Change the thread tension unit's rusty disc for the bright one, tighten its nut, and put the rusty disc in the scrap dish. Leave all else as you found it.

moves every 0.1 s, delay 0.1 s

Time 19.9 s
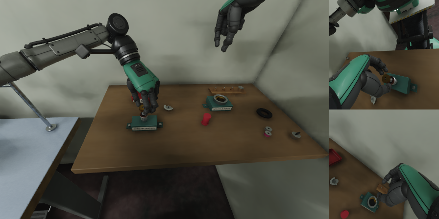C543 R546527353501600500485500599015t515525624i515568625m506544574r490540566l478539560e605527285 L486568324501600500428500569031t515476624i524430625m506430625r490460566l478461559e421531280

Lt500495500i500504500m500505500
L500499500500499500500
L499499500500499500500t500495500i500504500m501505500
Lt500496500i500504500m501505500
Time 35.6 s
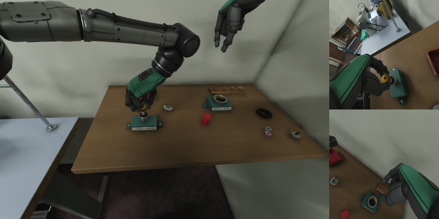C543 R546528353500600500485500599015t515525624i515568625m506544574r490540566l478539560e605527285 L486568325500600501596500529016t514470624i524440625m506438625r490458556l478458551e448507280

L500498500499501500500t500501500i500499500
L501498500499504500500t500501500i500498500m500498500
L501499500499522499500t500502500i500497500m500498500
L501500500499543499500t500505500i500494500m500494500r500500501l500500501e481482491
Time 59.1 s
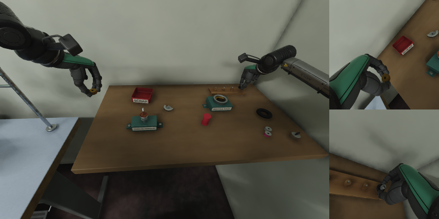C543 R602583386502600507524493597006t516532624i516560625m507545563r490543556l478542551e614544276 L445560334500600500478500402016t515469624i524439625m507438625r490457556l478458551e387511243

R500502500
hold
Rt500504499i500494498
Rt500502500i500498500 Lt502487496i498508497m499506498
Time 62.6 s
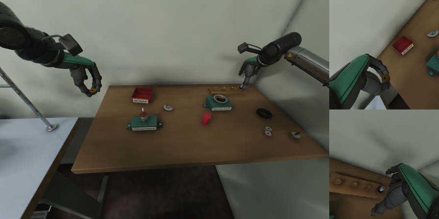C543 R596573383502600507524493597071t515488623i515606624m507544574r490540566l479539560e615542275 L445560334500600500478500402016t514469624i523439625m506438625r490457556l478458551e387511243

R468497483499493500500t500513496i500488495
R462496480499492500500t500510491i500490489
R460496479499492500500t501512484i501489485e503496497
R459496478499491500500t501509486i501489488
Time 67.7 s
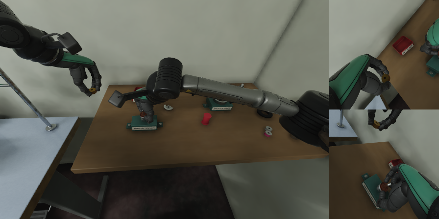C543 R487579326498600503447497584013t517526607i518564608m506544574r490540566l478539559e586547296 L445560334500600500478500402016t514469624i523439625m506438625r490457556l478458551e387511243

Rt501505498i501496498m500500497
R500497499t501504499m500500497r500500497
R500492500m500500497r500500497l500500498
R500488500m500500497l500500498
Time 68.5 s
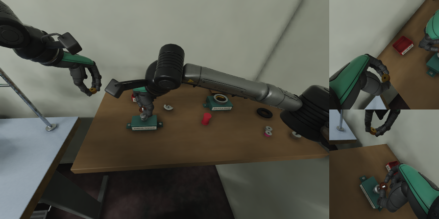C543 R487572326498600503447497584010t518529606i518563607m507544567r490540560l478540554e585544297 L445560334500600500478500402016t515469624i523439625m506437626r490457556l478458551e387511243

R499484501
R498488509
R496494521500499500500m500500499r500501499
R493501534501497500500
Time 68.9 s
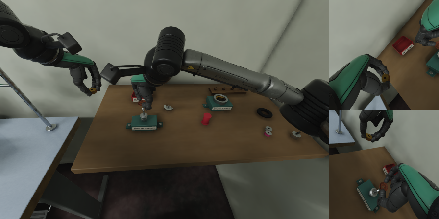C543 R487567329498600502446497584010t518529606i518563608m507545565r490541558l478541552e584542298 L445560334500600500478500402016t515469624i523439625m506437626r490457556l478458551e387511243

R491507545501496500500
R490512551500496500500
R490517552500495501500
R490519549501495501500
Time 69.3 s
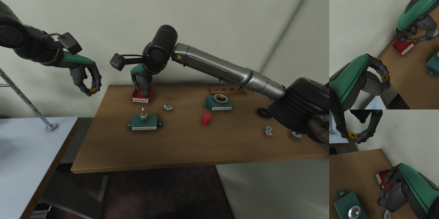C543 R483569345498600502442497582010t518529606i518563608m507544564r490542557l478541552e578542300 L445560334500600500478500402016t515469624i523439625m506437626r490457556l478458551e387511243

R491519545502496501500
R493515536
R495510525501499500500
R497505513501499500500
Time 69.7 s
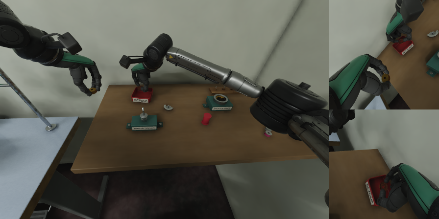C543 R479577364498600502438497578010t518529606i518563608m507544564r490542557l478541552e568544301 L445560334500600500478500402016t515469624i523439625m506437626r490457556l478458551e387511243

R499502505
hold
hold
hold
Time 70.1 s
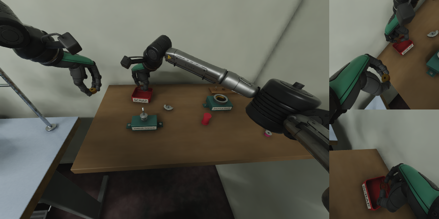C543 R479578367498600502437497578010t518529606i518563608m507544564r490542557l478541552e566544302 L445560334500600500478500402016t515469624i523439625m506437626r490457556l478458551e387511243

R500504502
R501510505
R501517505
R500522503
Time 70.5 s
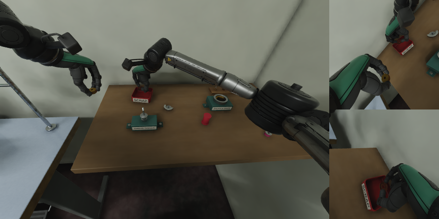C543 R479581368498600503437497578010t518529606i518563608m507544564r490542557l478541552e566545302 L445560334500600500478500402016t515469624i523439625m506437626r490457556l478458551e387511243

R500520502
R500516500
R500511499
R500508499 Lt501486496m501506498
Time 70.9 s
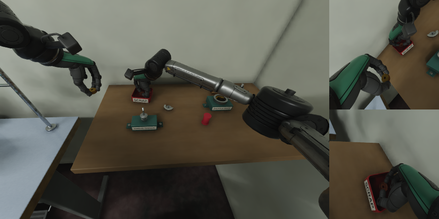C543 R479589369498600503437497578010t518529606i518563608m507544564r490542557l478541552e565548301 L445560334500600500478500402016t515469624i523439625m506437626r490457556l478458551e387511243

R500504500
hold
hold
hold
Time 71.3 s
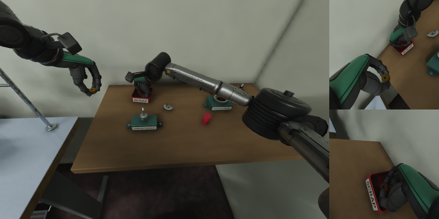C543 R479591369498600503437497578010t518529606i518563608m507544564r490542557l478541552e565549301 L445560334500600500478500402016t514469624i524439625m507437626r490457556l478458551e387511243

Rt499501499i500498499
Rt499500500i500499500
Rt500499500i500501500
Rt500498500i500502500
Rt500497500i499503500
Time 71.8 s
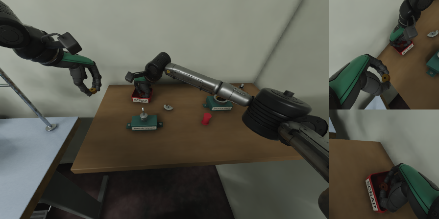C543 R479591369498600503437496578011t517528606i518564608m507544564r490542557l478541552e565549301 L445560334500600500478500402016t514469624i524439625m507437626r490457556l478458551e387511243

Rt500496500i499505500m500499502r500500502l500500502
Rt500498500m500499504r500500503l500499503
Rt500499500m500499504
R500497500m500500503r500500502
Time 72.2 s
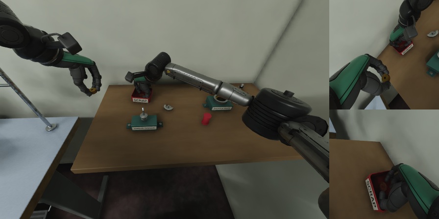C543 R479591369498600503437496578016t517525606i517569608m507543567r490541560l478540554e565549301 L445560334500600500478500402016t514469624i524439625m507437626r490457556l478458551e387511243

R500490500m500500502l501500501
R501481500m500500503r500500502l501499502
R501472499m500500504l501499503
R509472500500501500500m500500504r500500502
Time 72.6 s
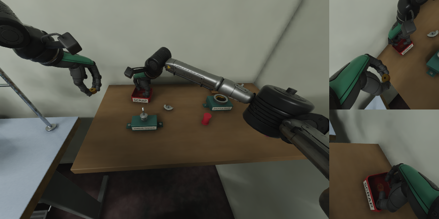C543 R479585369498600503437496578016t517525606i517569608m507543571r490541562l479539556e565547301 L445560334500600500478500402016t514469624i524439625m507437626r490457556l478458551e387511243

R522480502500504500500r500500502l500500502
R537489505500508500500
R548495506500511500500r500500502l500500501e533503492
R554498507500512500500l500500501 Lt502486496m499507497
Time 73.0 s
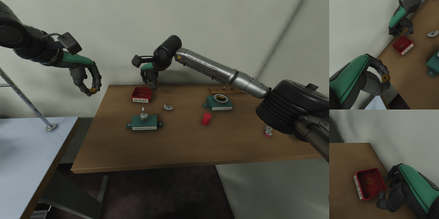C543 R487578370498600503442496581016t517525606i517569608m507543574r490541564l479539558e572544301 L445560334501600500478500402016t514469624i524439625m507437626r490457556l478458551e387511243

R556500507499512500500r500499501
R555499507499511500500r500499501
R554499507499511500500
R554499507500512500500
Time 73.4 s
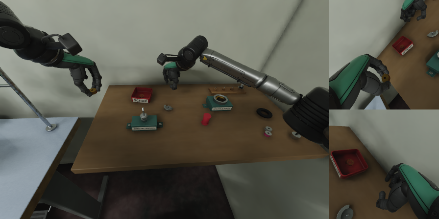C543 R513578373498600503458496591016t517525606i517569608m507543574r490540566l479539559e587545296 L445560334500600500478500402016t515469624i524439625m506437626r490457556l478458551e387511243

R555499507500512499500
R555499507500512499500
R555499507500512500500
R555499506500512500500
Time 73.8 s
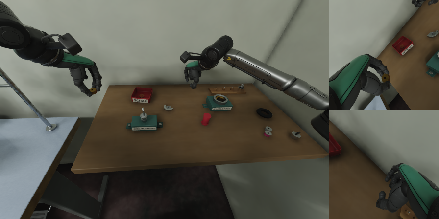C543 R536577377499600504475496597016t517525606i517569608m507543574r490540566l479539559e598544290 L445560334500600500478500402016t515469624i524439625m506437626r490457556l478458551e387511243

R555499506499512500500
R554498507499512500500
R554498508500511499500
R555498507500511499500
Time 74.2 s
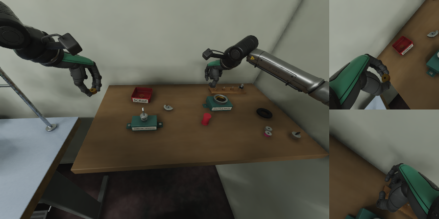C543 R556577379499600503490497599016t517525606i517569608m507543574r490540566l479539559e607543284 L445560334500600500478500402016t515469624i524439625m506437626r490457556l478458551e387511243

R555499507500512500500
R555499507500512500500
R555499507500512500500
R552498506500511499500
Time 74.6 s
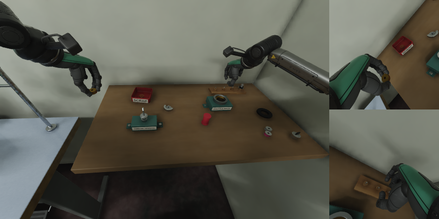C543 R579577382499600503507497600016t517525606i517569608m507543574r490540566l479539559e612542279 L445560334500600500478500402016t515469624i524439625m506437626r490457556l478458551e387511243

R546499506500510499500
R536499505501508499500
R524499503501506500500
R513499501
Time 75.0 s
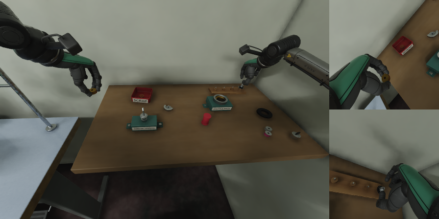C543 R600576385500600503522497598016t517525606i517569608m507543574r490540566l479539559e613541277 L445560334500600500478500402016t515469624i524439625m506437626r490457556l478458551e387511243

R505499500
hold
hold
R500504501t499497500i500503500
R500509503
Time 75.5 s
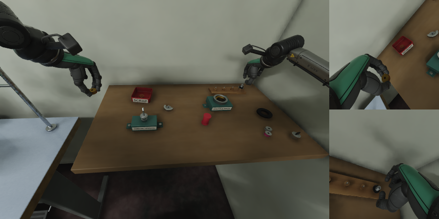C543 R602576385500600504523496597016t517525606i517569608m507543574r490540566l479539559e614541277 L445560334500600500478500402016t515469624i524439625m506437626r490457556l478458551e387511243

R500515503
R500518502500501499500
R500518500t500499500
R500515500500500500500
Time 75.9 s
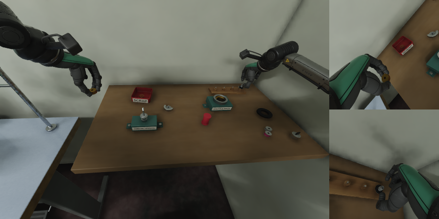C543 R602582386501600503524496597021t516522606i517572608m507543574r490540566l479539559e613543278 L445560334500600500478500402016t515469624i524439625m506437626r490457556l478458551e387511243

R500512499
R500508499
R500504500
hold
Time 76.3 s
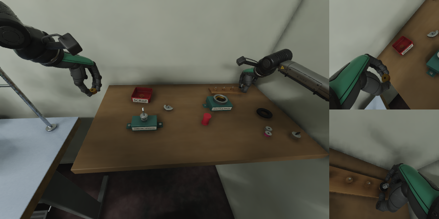C543 R602587386501600503524497597022t517521606i517572608m507543574r490540566l479539559e613544277 L445560334500600500478500402016t515469624i524439625m506437626r490457556l478458551e387511243

hold
hold
Rt500505500i500495500
hold
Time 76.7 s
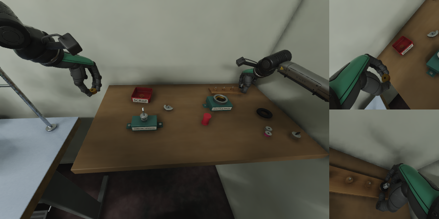C543 R602588386501600503524496597021t517521606i517572608m507543574r490540566l479539559e613544278 L445560334500600500478500402016t515469624i524439625m506437626r490457556l478458551e387511243

Ri501495500
Rt501502500i501495500
Rt501502500i501495500
Ri500495500
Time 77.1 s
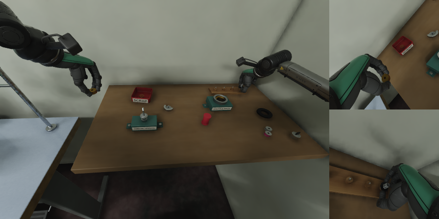C543 R602588386501600503524496597013t517526606i518565608m507543574r490540566l479539559e613544278 L445560334500600500478500402016t515469624i524439625m506437626r490457556l478458551e387511243

Ri500497500
Rt500501499i500498499
Rt500503499i501497498m500500497r500500497l501500498
hold
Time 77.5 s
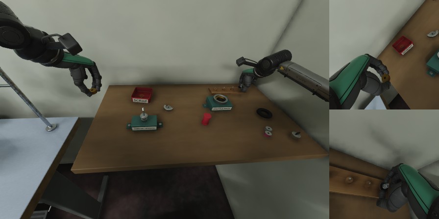C543 R602588386501600503524496597011t518527606i518563608m507543574r490540566l479539559e613544278 L445560334500600500478500402016t515469624i524439625m506437626r490457556l478458551e387511243

R500498500t500504499i501495499m500500497l501500497
R500496500m500500497r500500497l501500497
R500495500m500500497
Rm500500497r500500497l500500498
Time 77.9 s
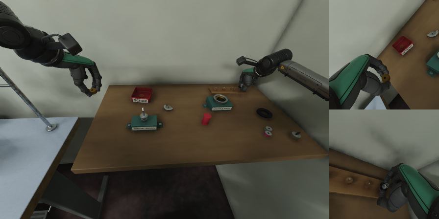C543 R602587386501600503524497597009t518529607i518563609m507543569r491540562l479539556e613544278 L445560334500600500478500402016t515469624i524439625m506437626r490457556l478458551e387511243

hold
Ri501495497m500500497r499501498l500501498
hold
R500497500
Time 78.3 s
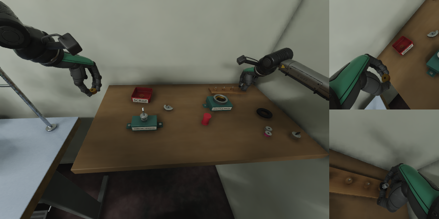C543 R602586386501600503524497597009t518529607i518563609m507543566r490541559l479540554e613544278 L445560334500600500478500402016t515469624i524439625m506437626r490457556l478458551e387511243

R500492500m500501499r500501498l500501499
R499485499
R498478498
R492478495500499500500
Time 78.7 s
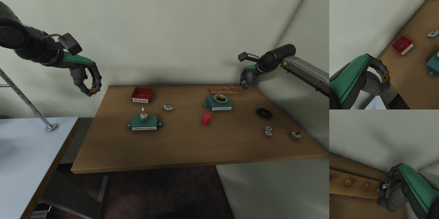C543 R602582386501600503524496597009t518529607i518563608m507544565r490541558l479541552e613543278 L445560334500600500478500402016t515469624i524439625m506437626r490457556l478458551e387511243

R482483491500496500500
R473489486500494500500
R466494482499493500500
R463496480499493500500
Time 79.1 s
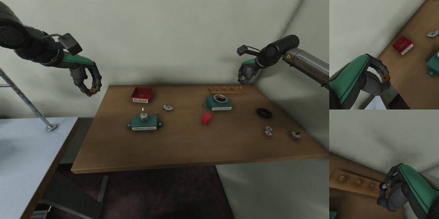C543 R594575382501600504518496598009t518529607i518563608m507544565r490542557l479541552e614541276 L445560334500600500478500402016t515469624i524439625m506437626r490457556l478458551e387511243

R462497480500492500500
R462496480500492501500
R462496480499493501500
R462497480499492500500
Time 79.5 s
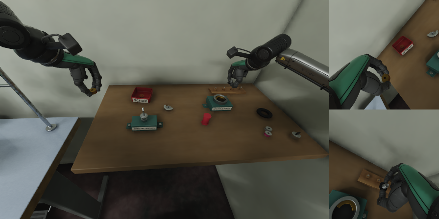C543 R578574373500600504507496600009t518529607i518563608m507544565r490542557l479541552e616541273 L445560334500600500478500402016t515469624i524439625m506437626r490457556l478458551e387511243

R461497481500492500500
R462497481500492500500
R462496480499493501500e497497504
R462496480499492501500
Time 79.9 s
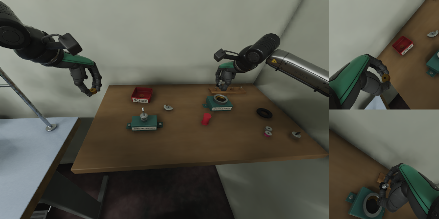C543 R562573365500600504496496600009t518529607i518563608m507544565r490542557l479541552e616542274 L445560334500600500478500402016t515469624i524439625m506437626r490457556l478458551e387511243

R462496480500492500500
R462497480500492500500
R462496481499493500500
R462496481499493500500
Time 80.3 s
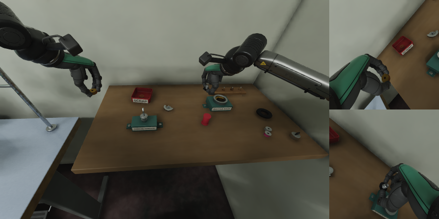C543 R546572357500600504485496599009t518529607i518563608m507544565r490542557l479541552e614541276 L445560334500600500478500402016t515469624i524439625m506437626r490457556l478458551e387511243

R462496480500492501500
R463496480500492501500 Lt500486496i499507498
R463496480500492500500
R462497480500492500500
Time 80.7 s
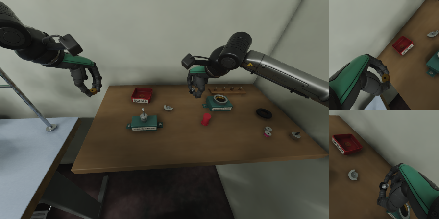C543 R530570349499600504474496597009t518529607i518563608m507544565r490542557l479541552e610542281 L445560334500600500478500402016t515469624i524439625m506437626r490457556l478458551e387511243

R462496480500492500500
R462496481499493500500
R462496481499493500500
R462497480500492500500
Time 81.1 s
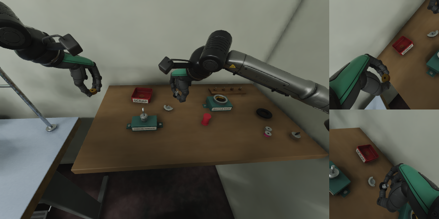C543 R514569341499600503464497593009t518529607i518563608m507544565r490542557l479541552e603543287 L445560334500600500478500402016t514469624i524439625m506437626r490457556l478458551e387511243

R463497480500492500500
R463497480500492501500
R463496481500493501500
R466497482500493500500
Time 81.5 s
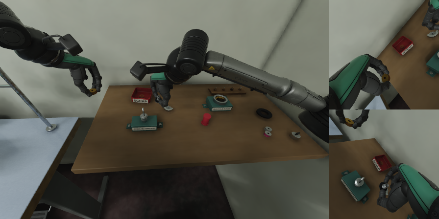C543 R498568332498600503453497588009t518529607i518563608m507544565r490542557l479541552e593543293 L445560334500600500478500402016t514469624i524439625m506437626r490457556l478458551e387511243

R472499485500494500500 Lt502486496m500507497
R481502490500496500500
R490505495
R496505498
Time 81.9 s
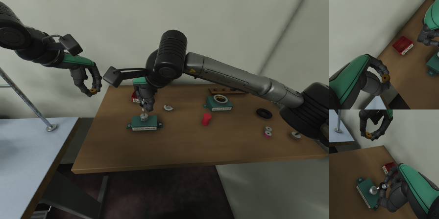C543 R488568327499600503447497585009t518529607i518563608m507544565r490542557l479541552e584543297 L445560334500600500478500402016t514469624i524439625m506437626r490457556l478458551e387511243

R499503499
hold
hold
R501500499
hold
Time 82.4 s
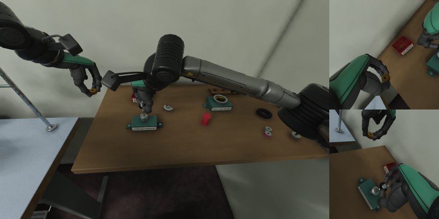C543 R487569327498600503447497585009t518529607i518563608m507544565r490542557l479541552e584544298 L445560334500600500478500402016t515469624i524439625m506437625r490457556l478458551e387511243

R501502499
R500504499
R500506499
R500506500
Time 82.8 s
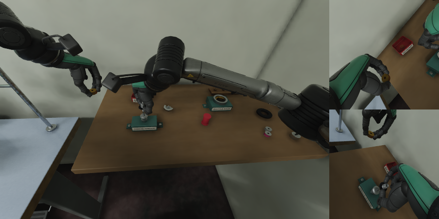C543 R487570326498600503447497585009t518529607i518563608m507544565r490542557l479541552e584544297 L445560334500600500478500402016t515469624i524439625m506437625r490457556l478458551e387511243

R500509500
R500510500
R500512500
R500513500
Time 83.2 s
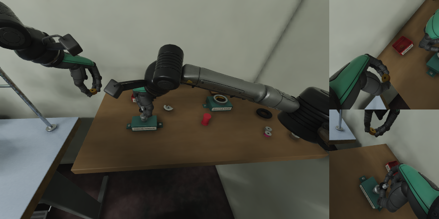C543 R487574326498600503447497585010t518529607i518563608m507544565r490542557l479541552e584546297 L445560334500600500478500402016t515469624i524439625m506437625r490457556l478458551e387511243

R500511500
R500508499
hold
hold
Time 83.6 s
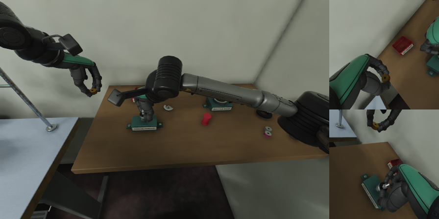C543 R487578326498600503447497585010t518529607i518563608m507544565r490542557l479541552e585548296 L445560334500600500478500402016t515469624i524439625m506437625r490457556l478458551e387511243

R500500500
hold
hold
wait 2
R500501500
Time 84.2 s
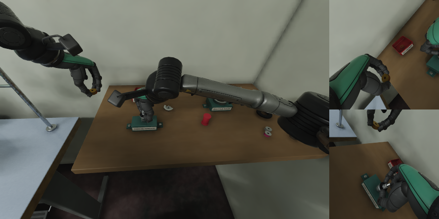C543 R487579326498600503447497585009t518529607i518563608m507544565r490542557l479541552e585548296 L445560334500600500478500402016t515469624i524439625m506437625r490457556l478458551e387511243

hold
hold
Rt499501499i500497499 Lt503486495
Rt500500501i500499500
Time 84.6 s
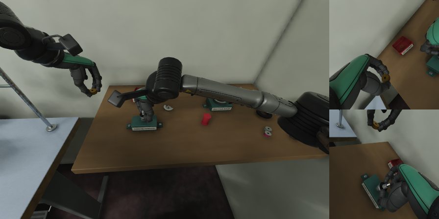C543 R487579326498600503447497585009t518529607i518563608m507544565r490542557l479541552e585548296 L445560334500600500478500402016t515469624i524439625m506437625r490457556l478458551e387511243

Rt500499500i500501500
Rt500498500i500502500
Rt500497500i500503500
Rt500496500i500503500 Lt500487496i498508497
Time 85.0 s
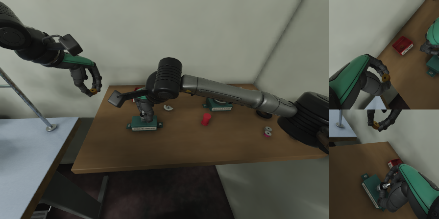C543 R487579326498600503447497585011t518528607i518564608m507544565r490542557l479541552e585548296 L445560334500600500478500402016t516469624i524439625m506438625r490457556l478458551e387511243

Rt499493500i499507499m500499504r500500502l500499502
Rt499495500m500500506r500500504
Rt499498500m500499507r500499503l500499505
Rm500500505r500498504
